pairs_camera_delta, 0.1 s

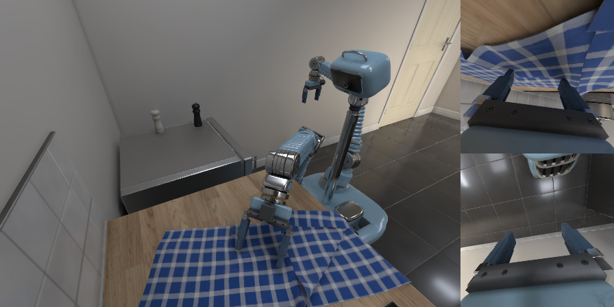R 523 -351 1359, 4 84 55, -91 25 -33, 94. L 69 237 499, -29 95 -13, 90 22 -39, 91. Camera 1405, -4 -83 -55

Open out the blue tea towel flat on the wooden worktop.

R: position x=+0 y=+0 z=+0 rotation rx=+0.1 ry=+0.0 rz=-0.1 | L: position x=-25 y=+9 z=-4 rotation rx=-3.3 ry=-6.7 rz=-2.3 grip=-3
